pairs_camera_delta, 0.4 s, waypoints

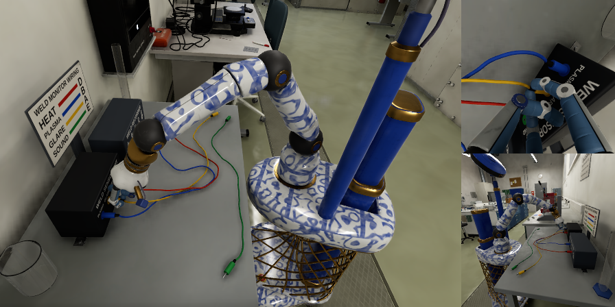R -307 125 727, -52 66 55, -85 -37 -37, 21, tips 0 28 102, 9 -10 142, -9 -10 142. Base. Camera 650, 7 -76 -65

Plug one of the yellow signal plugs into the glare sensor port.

position x=-12 y=+0 z=+0 rotation rx=-0.1 ry=-0.3 rz=+0.4 grip=-12 thumb thumb_x=+0 thumb_y=+0 thumb_z=-1 index index_x=-13 index_y=+10 index_z=-2 middle middle_x=+14 middle_y=+9 middle_z=-4 | base forward=+1 left=+0 turn_left=+0.0
